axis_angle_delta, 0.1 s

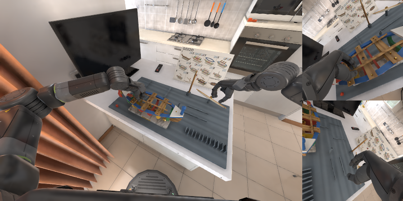R 451 -323 1114, 0 0 -100, 95 31 0, 24, tips 15 28 124, 23 66 125, 7 66 126, -10 40 66, -21 39 59. L 480 88 1063, -1 -2 -100, -90 43 0, 5, tips 16 -36 125, 24 -55 125, 7 -56 125, -10 -41 62, -21 -40 56. Base. Head 3 47. Camera 72 3 1486, 68 3 -73, 5 -100 0

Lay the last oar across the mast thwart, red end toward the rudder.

right position: 0.0 0.0 0.0; index: 0.0 0.0 0.1; middle: 0.0 0.0 0.0; ring: 0.0 0.0 0.0; little: 0.0 0.0 -0.1
left position: 0.0 0.1 -0.6; rotation: -0.76 -0.21 0.62 0.3; gripper: 0.0; thumb: 0.1 -0.4 -0.1; index: -0.1 0.3 -0.1; middle: 0.0 0.2 -0.1; ring: 0.0 0.0 0.0; little: 0.0 0.0 0.0
base: 0.0 0.0 0.0
head: -0.1 -0.1
